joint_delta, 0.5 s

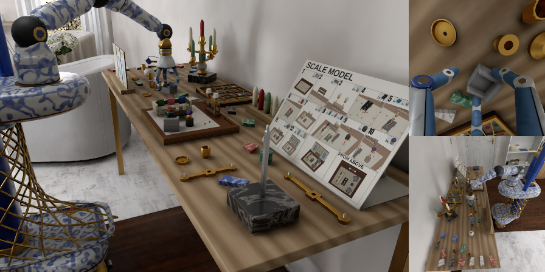R joints -39 65 -34 71 37 55 -24, 602 206 803, 0 0 -100, 91 40 0, 64, tips 0 -45 147, 33 19 147, -33 18 147. Torso joints 537. Base. Camera 147 -1327 1231, 36 84 -40, 92 -39 0

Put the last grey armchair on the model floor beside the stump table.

R495468492506484524506485t500500500i495499499m505499499 B500500500
